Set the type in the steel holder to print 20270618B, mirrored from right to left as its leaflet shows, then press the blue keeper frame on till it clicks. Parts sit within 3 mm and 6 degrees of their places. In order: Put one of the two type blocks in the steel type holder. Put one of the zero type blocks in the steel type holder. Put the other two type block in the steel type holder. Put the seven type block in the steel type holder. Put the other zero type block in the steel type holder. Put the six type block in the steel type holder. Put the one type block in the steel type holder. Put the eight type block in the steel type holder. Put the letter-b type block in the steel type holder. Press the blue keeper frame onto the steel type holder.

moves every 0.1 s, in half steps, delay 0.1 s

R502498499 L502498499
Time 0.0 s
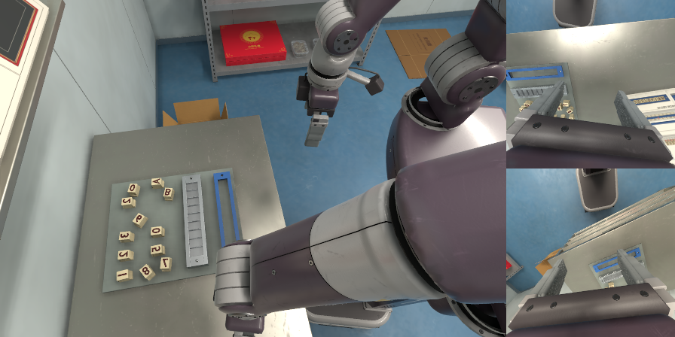C560 R535626350501600500491500400094e580516354 L501637261500600500491500400094e546528262

B501499496
B503496484
B505492469
B507488456
B509485445
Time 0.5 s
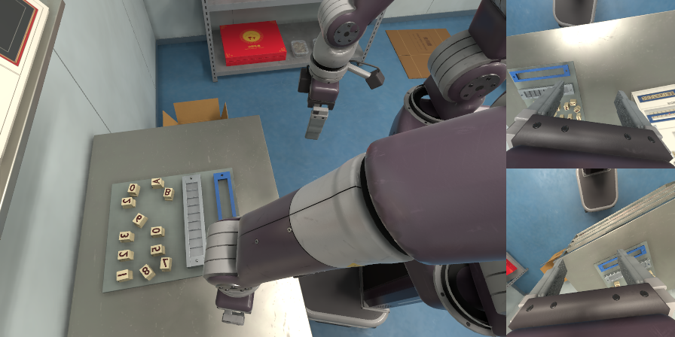C560 R537626356501600500485501401094e581516358 L497637270500600501484501401094e543528267

B511482436
R503500503 L503498503 B511481432
B511481431
B511482433
B510483439
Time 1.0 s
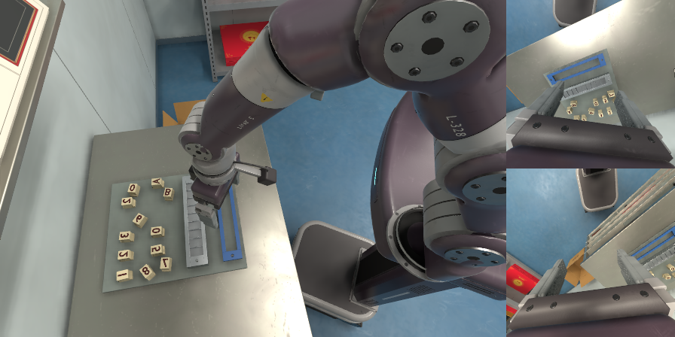C560 R547626385501600500460500408094e590516374 L487637312500600500460500408094e531528295

B508486448
B506490460
B504493475
B502497489
B503498489
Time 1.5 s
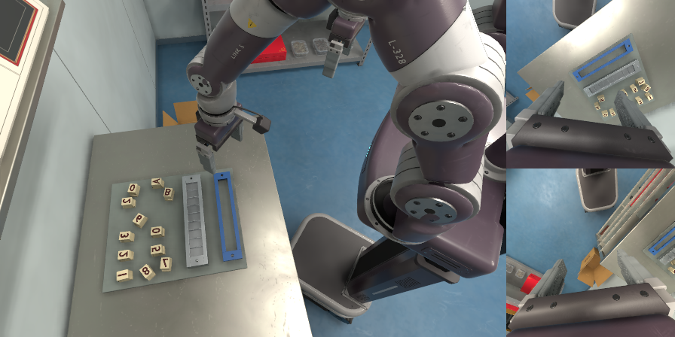C560 R557626401501600499447500415094e599516384 L486637338500600500447500415094e527528317

B507496475
B511492459
B515490446
B517489439
B517488439
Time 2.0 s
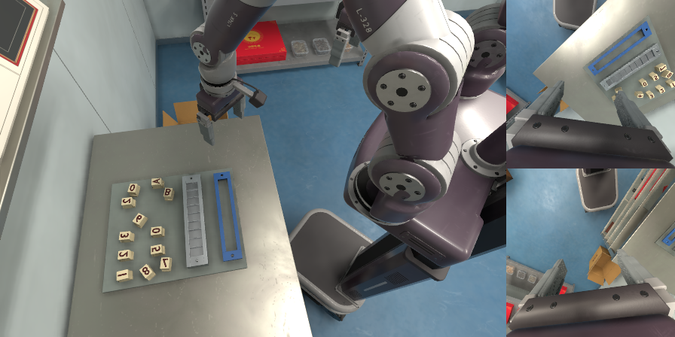C560 R565626413501600500435500424094e603516390 L486637360500600500435500424094e524528332

B515489445
B511492456
B507495471
B503498488
hold
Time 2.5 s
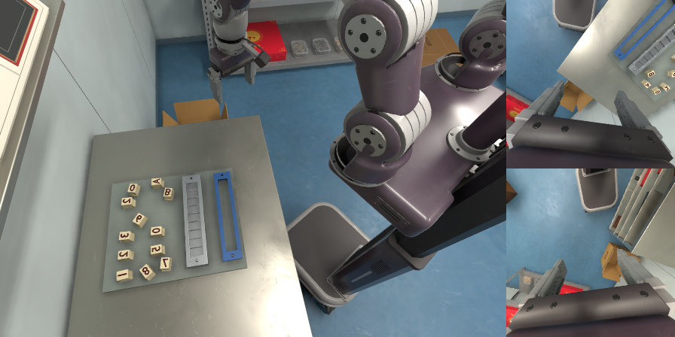C560 R577626426501600499424500435094e612516397 L491637388500600500424500436094e523528355

hold
hold
hold
hold
hold
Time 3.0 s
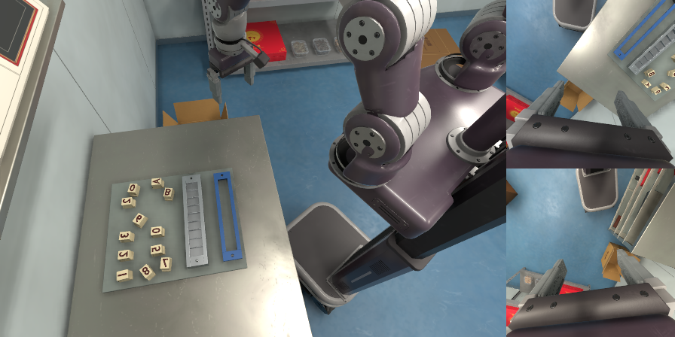C560 R576626426501600499424500435094e612516397 L490637387500600500424500435094e523528356

hold
hold
hold
R502500499 L502500499
R502508499e500510500 L502508499e500510500
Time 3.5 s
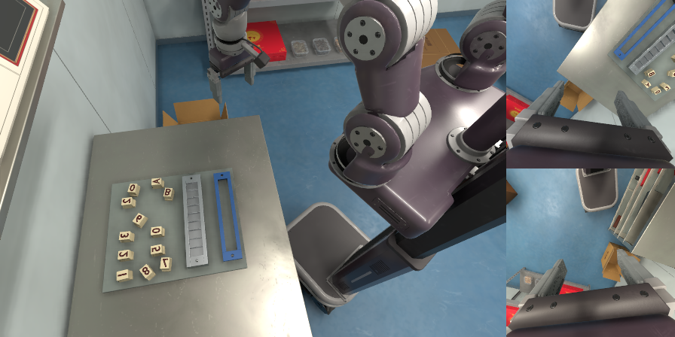C560 R577626425501600499424500435094e612516397 L490637387500600500424500435094e523528356

R502524499e500526500 L502522499e500526500
R501538498e500538500 L501538498e500538500
R501548498e495544504 L501548498e497546503
R503548497e495544504 L501548498e497546503
R504544499e499542502 L502544499e499542502
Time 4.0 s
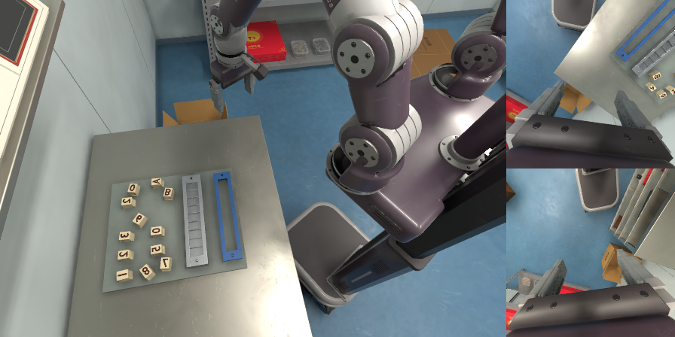C560 R577636426501600499424500435094e611524398 L490647387500600500424500435094e522536356

R502540499e500540500 L504538499e500540500
R501538498e500540500 L504538499e500540500
R501536498e500540500 L501538498e500540500
R502532499e503538497 L501532498e501538498
R502522499e508532493 L502520499e507530494
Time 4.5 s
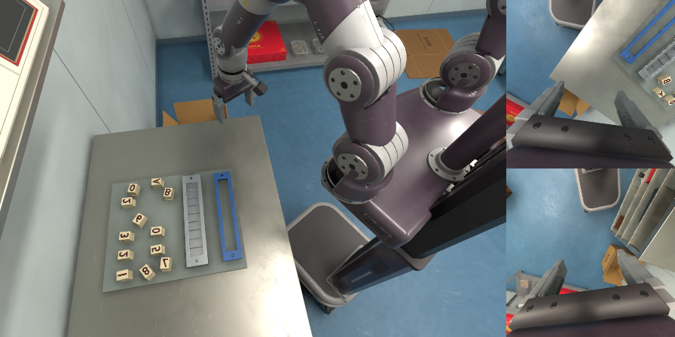C560 R577648425501600499424500435094e611535398 L490659387500600500424500435094e522547356

L502506499
hold
hold
hold
hold
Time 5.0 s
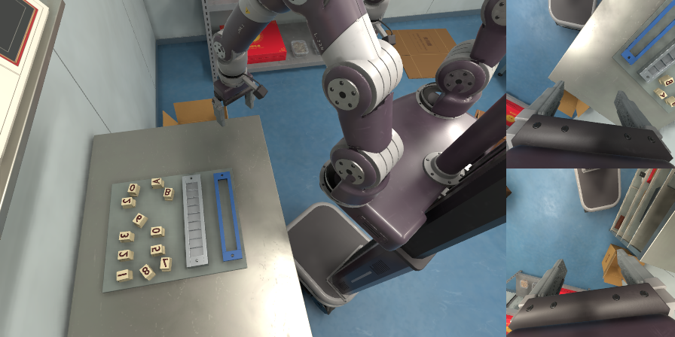C560 R577649426501600499424500435094e612539397 L490660387500600500424500435094e523551356

L492498486500496500460
L479500471500488500460
L461502451501480502463
L446502436501476502500
L437502427499472502500
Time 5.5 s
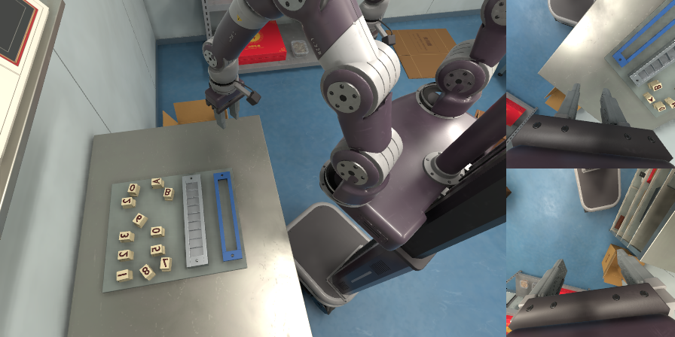C560 R577650426501600499424500435094e612539397 L484661379500600500431500427039e520551353

L434502423499468502500
L435502421499468502500
L435502421499468502500
L433502421499468504500
L433502421499468504500
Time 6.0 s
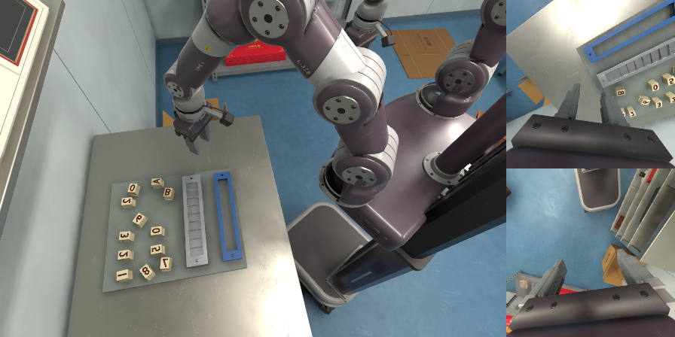C560 R577650425501600499424500435094e612539397 L465662358499600500456500410039e511553342

L435502421499470502500
L435504421499470502500
L433504421499468504500
L433502421499468504500
L435502421499468502500
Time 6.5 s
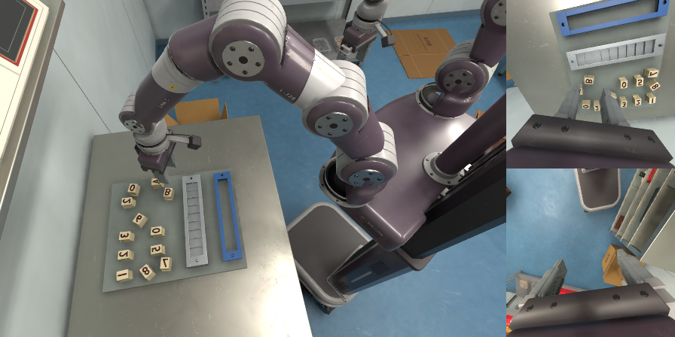C560 R576650425501600499424500435094e612539398 L446663337497600500484500401039e501559332

L436502423499468502500
L438502424499470504500
L444502431499472504500
L458500448499478504500
L473500466499486502500
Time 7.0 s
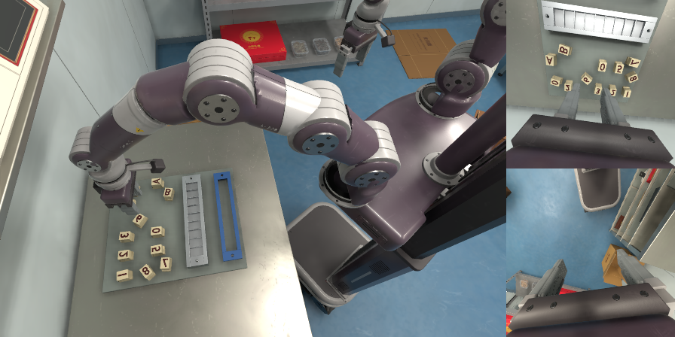C560 R576650425501600499424500435094e612539398 L429664317496600500512500401039e491569321

L487498483
L498498494501498502500
L502496499
hold
hold
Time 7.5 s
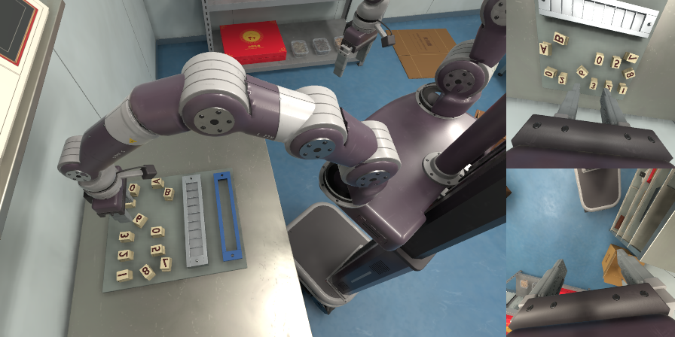C560 R577650425501600499424500435094e612539398 L427664314495600500517500401039e489572318

hold
hold
L504496501
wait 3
L499498504500512500500
L495500510500526500500
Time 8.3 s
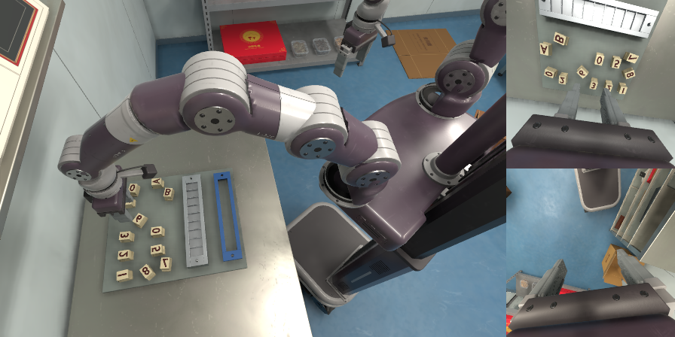C560 R576650425501600499424500435094e612539398 L427664314495600500517500401039e489572319

L489512518499544502500
L482524524499560502500
L479530529499568502500
L477534529499572504500
L479538529499574504500
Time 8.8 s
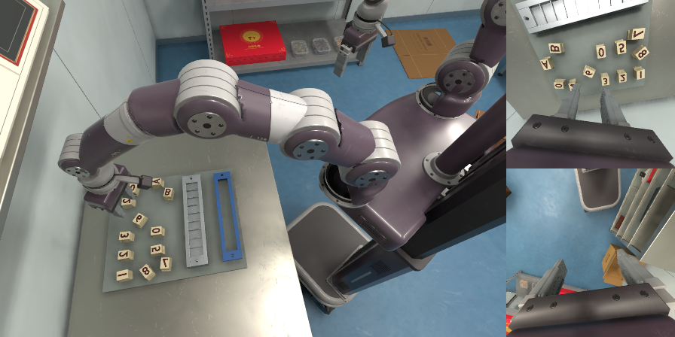C560 R576650425501600499424500435094e612539398 L422669319494600501471499404039e486578321

L479540529498574507500
L478542531498574507500
L478542531498572507500
L479544527498570507500
L480544525498564507500
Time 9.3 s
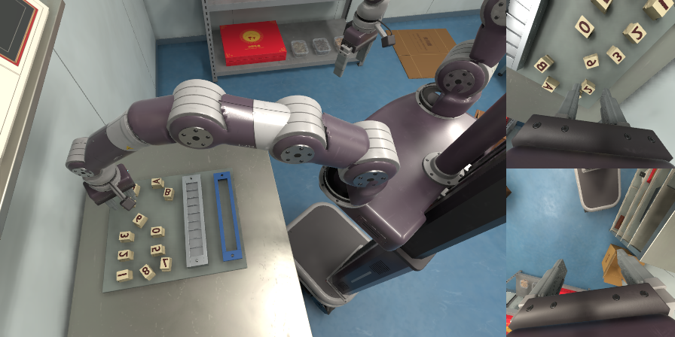C560 R576650425501600499424500435094e612539397 L415681328492600504416496447039e480590324

L485536521498548507500
L491526513499532504500
L497514505499516502500
hold
L502496501501500502500
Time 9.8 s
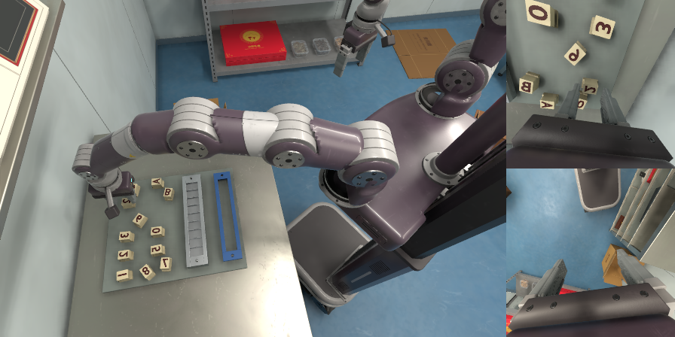C560 R576650425501600499424500435094e612539397 L411690332491599506402492484039e478600327

L502496501
hold
L504500499
L501516498
L499530498
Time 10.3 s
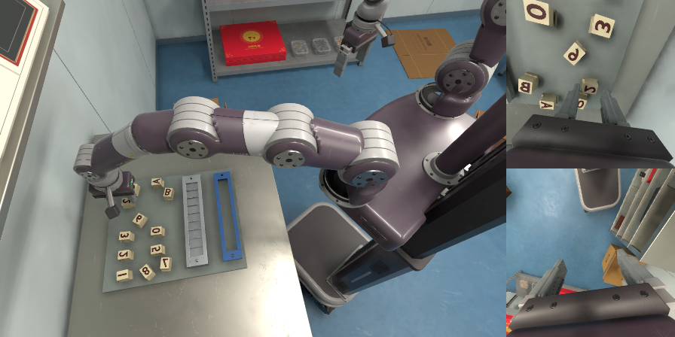C560 R576650425501600499424500435094e612539397 L411690332490599506402491485039e478600327

L500530500
L502520499
hold
hold
hold
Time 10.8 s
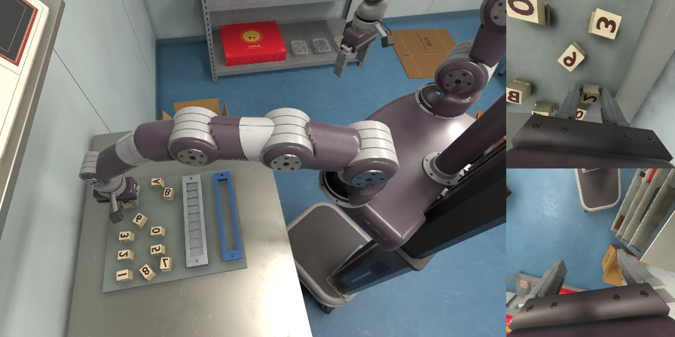C560 R576650425501600499424500435094e612539397 L411697332490599506402491484039e477606326

L502498499500500500461
hold
hold
L502500499
R502498499
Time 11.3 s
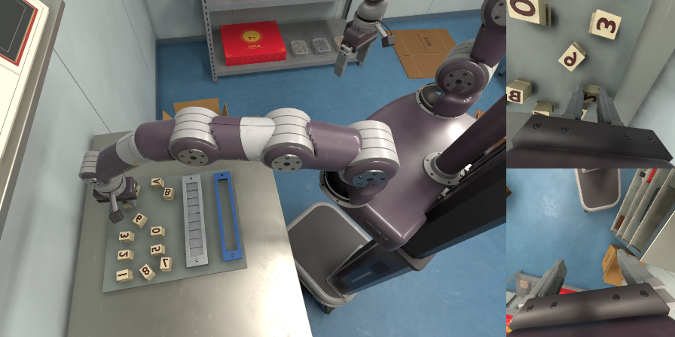C560 R577650425501600499424500435094e612539398 L411697332490599506402492484027e477606326

L502500499501500502500
hold
hold
L502488501
L502474501
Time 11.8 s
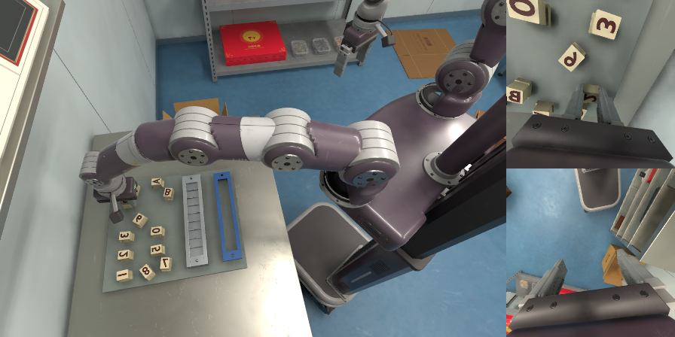C560 R577649425501600499424500435094e612539397 L411697332490599507402491484027e477606326

L502454499
L506442500
L520452503
L534466509
L556474515
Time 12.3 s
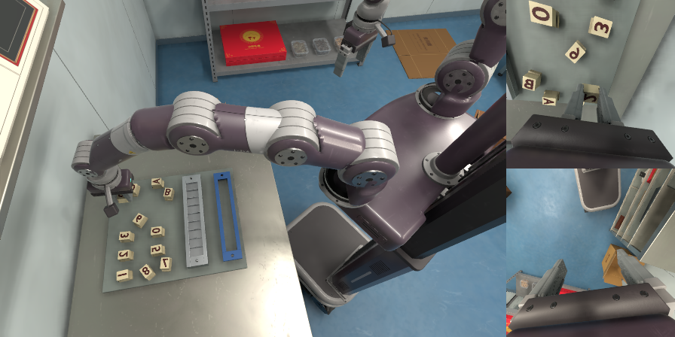C560 R577649425501600499424500435094e612539397 L412686333489599507402490484027e479596327

L577478521
L588482524
L595486525499498498500
L595490527
L593496525
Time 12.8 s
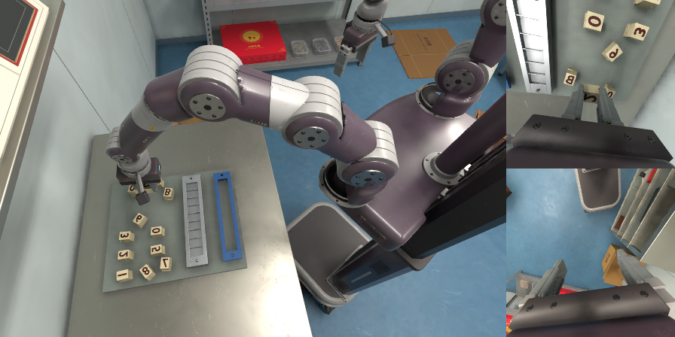C560 R577649425501600499424500435094e612539397 L432681338489599506402490484027e488576330

Re500502500 L591502526501500498500e526460517
L584506524
L565512516
L543514511
L523510506
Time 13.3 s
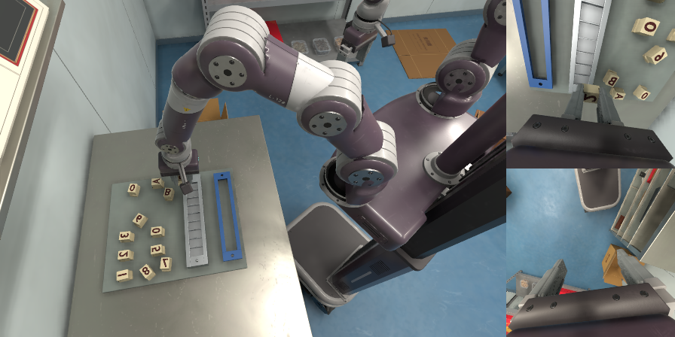C560 R577649425501600499424500435094e612540397 L455683345489599506402490483027e496566335

hold
hold
hold
L502514499500498500500
L502530499
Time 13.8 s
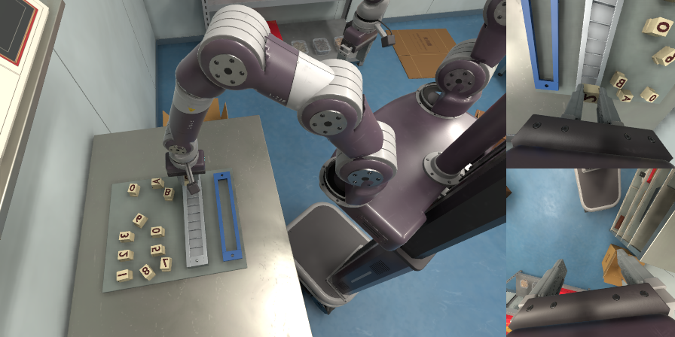C560 R576649425501600499424500435094e612539397 L457685345490599507402491483027e496567335

L502530499
L502522499
L504518499
L504514499
L502508499
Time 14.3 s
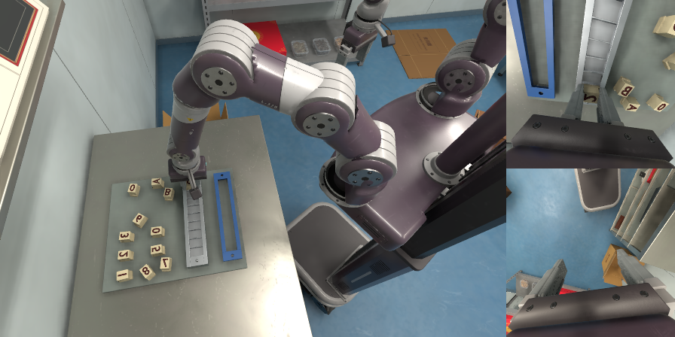C560 R576649425501600499424500435094e612539397 L457692345490599506402491483027e492572336

hold
L502498499
hold
L502498499500500500513
hold
hold
